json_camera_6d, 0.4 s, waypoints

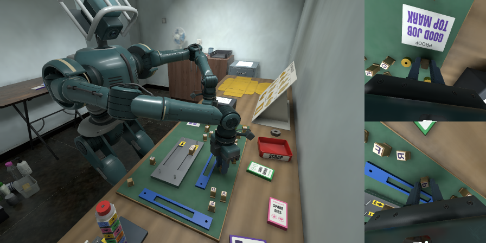R 144 167 638, 3 86 51, 36 47 -81, 25. L 140 -15 953, 2 86 50, 39 -47 79, 25. Base. Camera 511, -2 -86 -51
{"right": {"position": [0.144, 0.167, 0.638], "rotation": [0.933, -0.206, 0.296, 0.360, 0.465, -0.809], "gripper": 0.025}, "left": {"position": [0.140, -0.015, 0.953], "rotation": [-0.922, -0.176, 0.346, 0.387, -0.471, 0.792], "gripper": 0.025}, "base": [0.000, 0.000, 0.000]}

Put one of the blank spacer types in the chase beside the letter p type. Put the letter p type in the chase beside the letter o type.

{"right": {"position": [0.145, 0.167, 0.638], "rotation": [0.933, -0.201, 0.299, 0.360, 0.461, -0.811], "gripper": 0.000}, "left": {"position": [0.140, -0.014, 0.953], "rotation": [-0.922, -0.176, 0.346, 0.387, -0.475, 0.790], "gripper": 0.000}, "base": [0.000, 0.000, 0.000]}
